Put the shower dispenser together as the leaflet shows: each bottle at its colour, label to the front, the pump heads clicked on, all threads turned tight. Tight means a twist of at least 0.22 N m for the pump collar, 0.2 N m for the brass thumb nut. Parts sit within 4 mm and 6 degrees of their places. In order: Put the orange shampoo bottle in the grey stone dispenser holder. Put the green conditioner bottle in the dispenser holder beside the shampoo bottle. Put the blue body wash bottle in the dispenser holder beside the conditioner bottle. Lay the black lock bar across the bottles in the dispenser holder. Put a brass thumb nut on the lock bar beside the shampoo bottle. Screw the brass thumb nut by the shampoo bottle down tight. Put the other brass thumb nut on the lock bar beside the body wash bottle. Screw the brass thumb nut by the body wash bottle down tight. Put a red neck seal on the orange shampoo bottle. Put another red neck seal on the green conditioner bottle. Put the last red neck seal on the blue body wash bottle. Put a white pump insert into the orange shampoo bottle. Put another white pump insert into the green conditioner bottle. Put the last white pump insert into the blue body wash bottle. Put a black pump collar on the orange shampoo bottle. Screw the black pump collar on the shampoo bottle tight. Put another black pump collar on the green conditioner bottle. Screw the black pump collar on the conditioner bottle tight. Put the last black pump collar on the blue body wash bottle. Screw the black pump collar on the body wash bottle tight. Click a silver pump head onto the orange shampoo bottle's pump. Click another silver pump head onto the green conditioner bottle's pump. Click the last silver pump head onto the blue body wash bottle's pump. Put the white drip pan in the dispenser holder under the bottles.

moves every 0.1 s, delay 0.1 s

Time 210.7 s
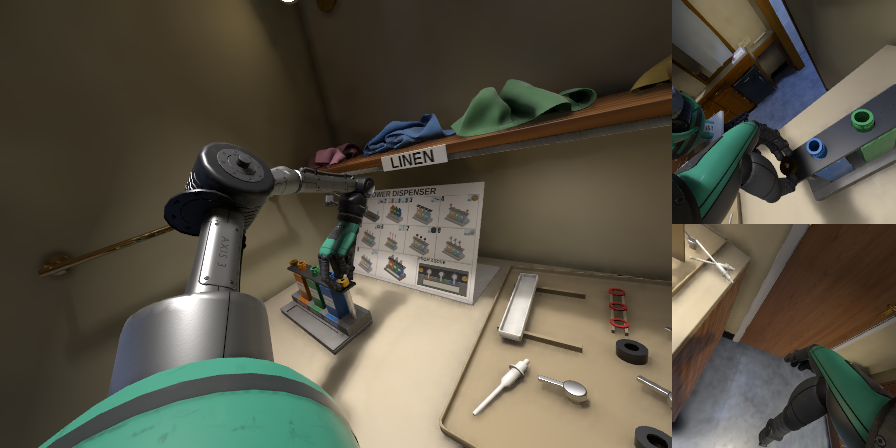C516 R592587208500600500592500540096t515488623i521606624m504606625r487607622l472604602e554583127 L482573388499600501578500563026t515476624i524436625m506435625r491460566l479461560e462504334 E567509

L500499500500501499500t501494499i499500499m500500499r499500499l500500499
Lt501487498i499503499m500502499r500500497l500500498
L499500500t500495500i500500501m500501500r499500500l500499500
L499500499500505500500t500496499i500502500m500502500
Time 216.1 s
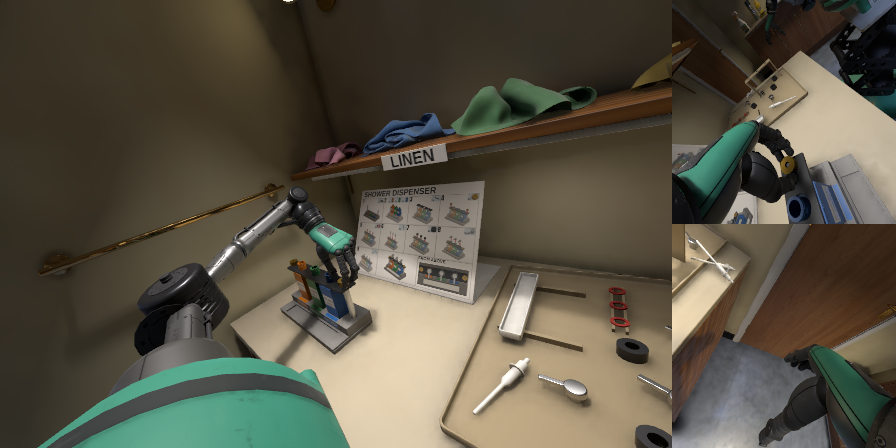C516 R592586208500600500592500540096t515488623i521606624m504606625r487607622l472604602e554583127 L482574387500600500428500569028t514476624i527432626m507433625r490458557l478459552e429539336 E567509

Lt500504500i498494500m500493500r500502506l501502506
Li498498500m500497500r500500504l500501504
L500499500r500500503l500500502
L499495500500497500500t501499500r500500502l500500502
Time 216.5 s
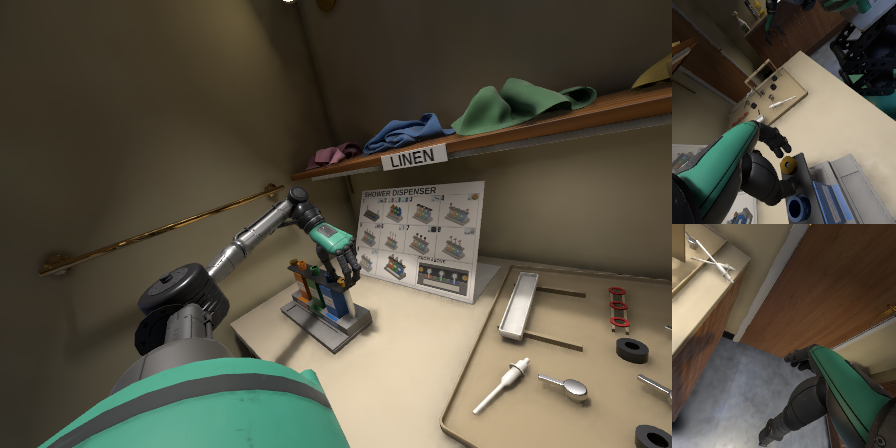C516 R592586208500600500592500540096t515488623i521606624m504606625r487607622l472604602e554583127 L482574387500600500428500569035t514478624i525428626m507428625r490458562l478460556e429539336 E567509

L499493500500491501500r500500502
L499494500500475501500r500500502
L500497500500459500500i499500500r500500502l501500501
L499499499500449499500
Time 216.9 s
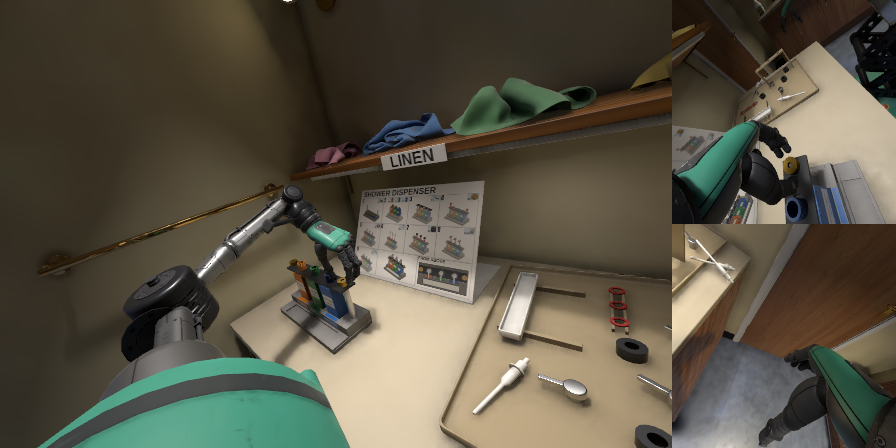C516 R592586208500600500592500540096t515488623i521606624m504606625r487607622l472604602e554583127 L482572388499600500410499544034t515478624i524428626m507428625r490459564l478460558e422538331 E567509

L499499499500447499500r500501501l501500501
L500500499500447499500r500501501l500501501
L501500499500448499500
L500500499500448499500e482474468
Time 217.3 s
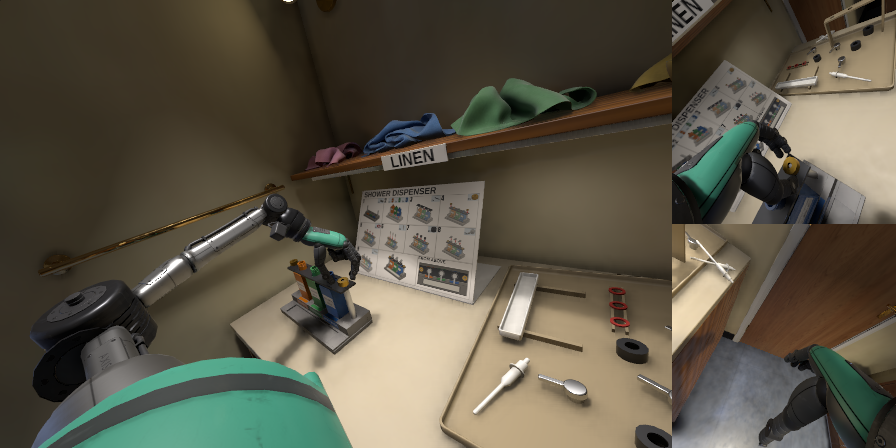C516 R592586208500600500592500540096t515488623i521606624m504606625r487607622l472604602e554583127 L482572388499600500404499472034t515478624i523428626m507428625r490460566l478461560e409531317 E567509

L500499499500448500500
L500500499500449500500
L501501500500451500500t500499500i500503500m499502500
L501501500501453500500t500496500i500505500m499505500e516462492
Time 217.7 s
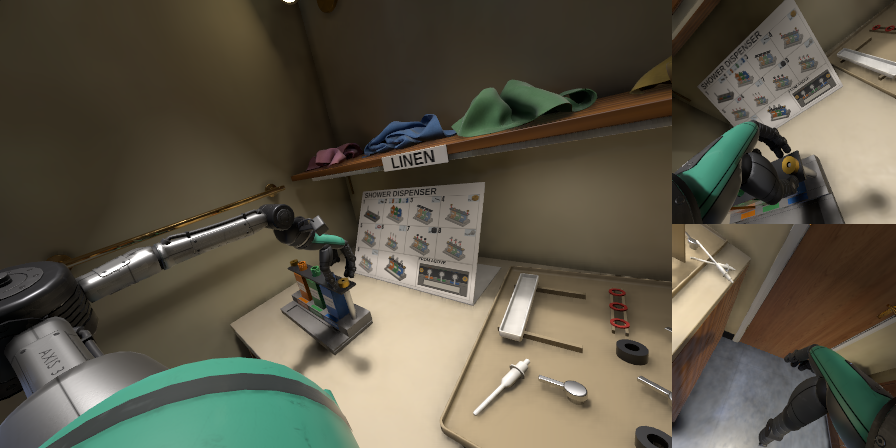C516 R592587208500600500592500540096t515488623i521606624m504606625r487607622l472604602e554583127 L482572388499600499445499417034t515477624i523429626m507428625r490460566l478461560e409515308 E567509

L501500500501454500500i500505500m500505500e511487505
L500500500501467499500t500496500i500506500m500505500e504505510
L500500501501486499500t500497500i500505500m500505500
L499502500t500497500m500504500
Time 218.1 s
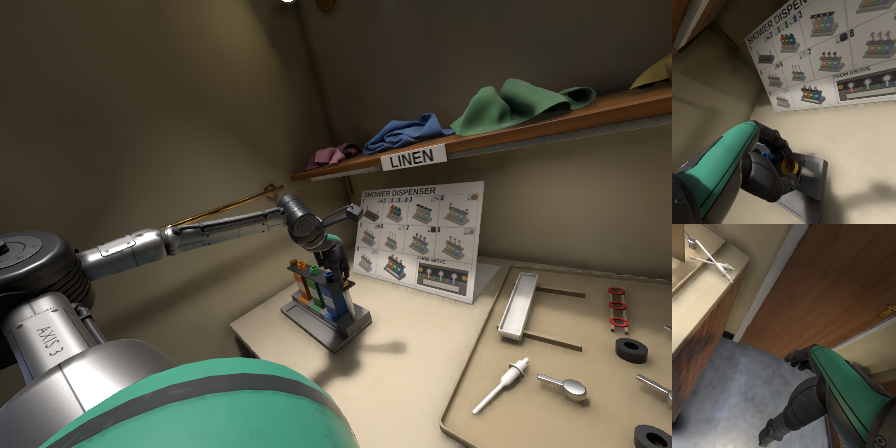C516 R592586208500600500592500540096t515488623i521606624m504606625r487607622l472604602e554583127 L482572388500600501486501401022t515473624i524436626m506436625r490460566l478461560e412512310 E567509

Lt500496500i500501500
Lt500496499i500504499m500502499
Lt500490498i499507498m500505498r500500497l501499498
Lt501485496i499510497m500508497
L500500500500503500500t502480493i498512496m500510496r500500497l501499497
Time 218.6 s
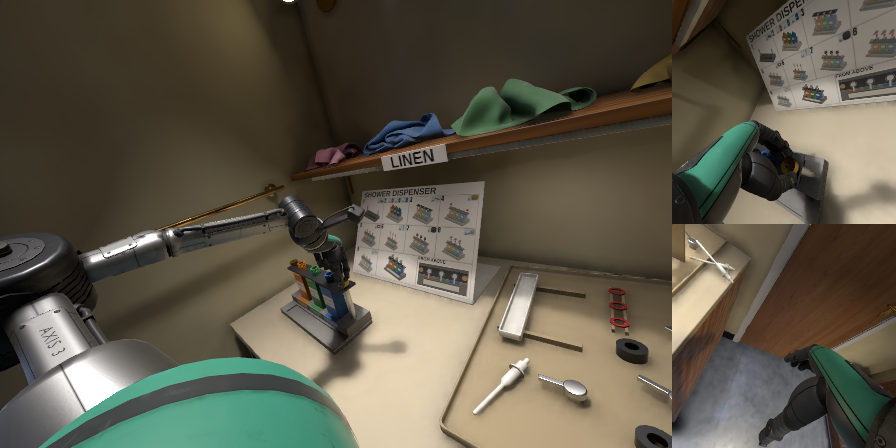C516 R592586208500600500592500540096t515488623i521606624m504606625r487607622l472604602e554583127 L482572388500600501485501401018t515471624i524437626m506437625r490460563l479460558e412512310 E567509

L500500500500510500500t503470487i497518493m499514493r500500497
L500500500500517500500t503474490i497515495m499512494l501500498
L500500500500521500500t502480493i498513496m499510496r500500497l500500498
L500499500500521500500l500500498
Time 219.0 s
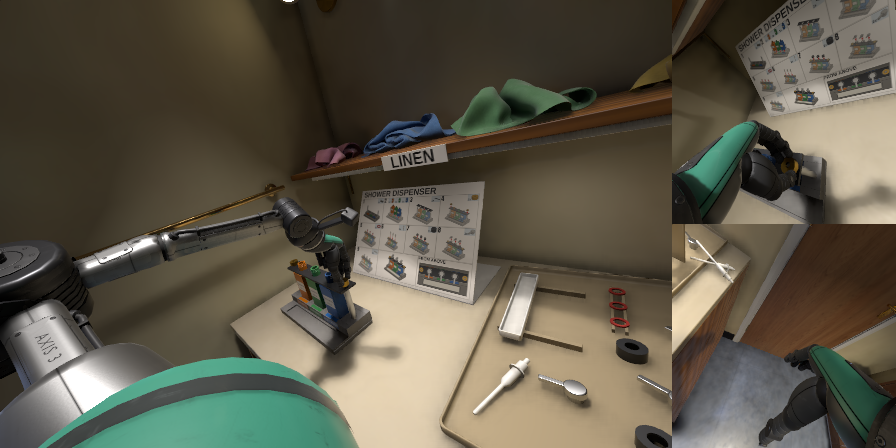C516 R592586208500600500592500540096t515488623i521606624m504606625r487607622l472604602e554583127 L482572387499600500466500406017t516469624i524437625m505437625r490460561l479460555e410515309 E567509

L500499500500521500500r500499497l500500498
L500500500500521500500m501510495r500499497l500499498
L500499500500522499500
L500499500500522499500
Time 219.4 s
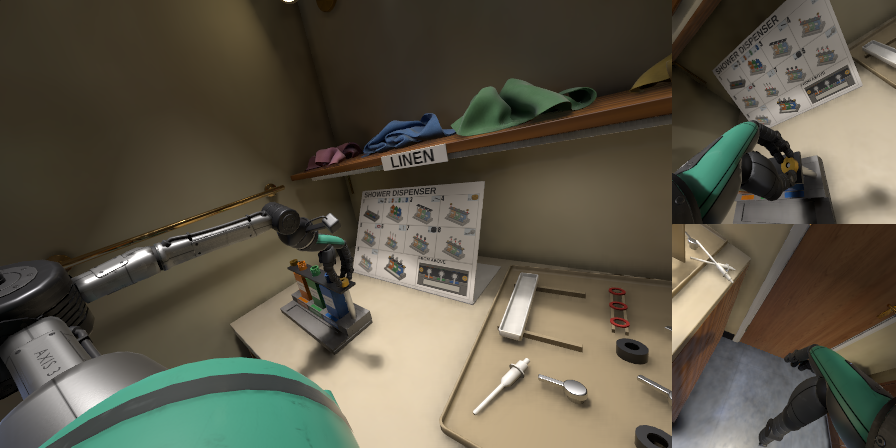C516 R592586208500600500592500540096t515488623i521606624m504606625r487607622l472604602e554583127 L482573387500600500437500422017t516469624i525438625m506437625r490459557l478459553e407521309 E567509

L501499500501521500500r500499499l500499498
L501499500501521500500
L501499500500521500500
L500499500500521500500t502476491i497513495m499511495r500499499
